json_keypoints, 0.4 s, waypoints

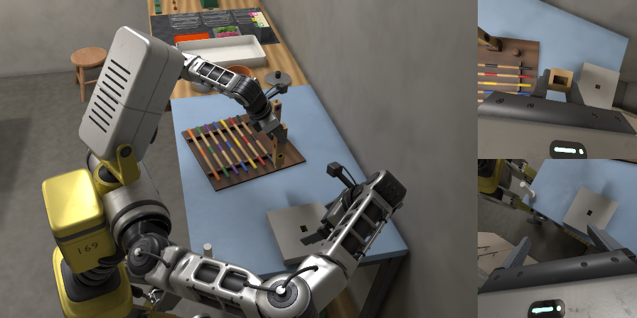R 417 -269 255, -25 47 -85, 89 46 0, 110. L 526 75 219, 52 -8 -85, -16 -99 0, 29. Base. Camera -23 -724 1005, 34 66 -68, 89 -45 0
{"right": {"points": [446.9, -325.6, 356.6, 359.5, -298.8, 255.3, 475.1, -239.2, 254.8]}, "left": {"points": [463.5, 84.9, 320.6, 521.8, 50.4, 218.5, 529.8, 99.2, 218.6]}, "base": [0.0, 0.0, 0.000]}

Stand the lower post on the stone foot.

{"right": {"points": [446.8, -325.8, 356.4, 359.4, -299.0, 255.1, 474.9, -239.4, 254.6]}, "left": {"points": [438.8, -76.3, 295.9, 498.6, -99.1, 193.9, 502.9, -79.1, 194.0]}}
